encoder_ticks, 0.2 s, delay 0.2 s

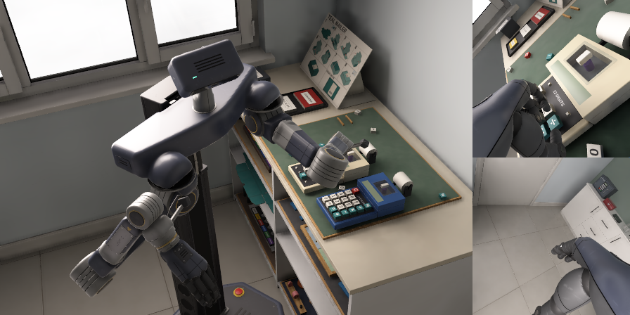R joints 104 68 -37 130 94 -109 15, 276 -365 320, 1 0 -100, 100 1 1, 96, tips 15 -12 123, 21 106 124, 4 106 125, -13 107 122, -28 104 102. L joints -15 85 122 116 -103 -37 54, 195 454 67, 0 -1 -100, 75 -66 0, 19, tips 18 -23 108, 17 -69 108, 7 -44 66, -10 -42 58, -22 -40 52. Torso joints 593. Base. Camera 940 -962 1406, -50 60 -62, 80 60 -7
3231,2826,1631,3522,3116,813,2214,96,15,-12,123,21,106,124,4,106,125,-13,107,122,-28,104,102,1873,3018,3433,3368,877,1630,2660,19,18,-23,108,17,-69,108,7,-44,66,-10,-42,58,-22,-40,52,593,0,0,2048

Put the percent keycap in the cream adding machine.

3230,2828,1633,3521,3118,813,2216,96,15,-12,123,21,106,124,4,106,125,-13,107,122,-28,104,102,1872,3137,3397,3370,911,1742,2281,19,17,-23,107,17,-70,108,7,-43,74,-10,-41,64,-22,-40,58,591,0,0,2048
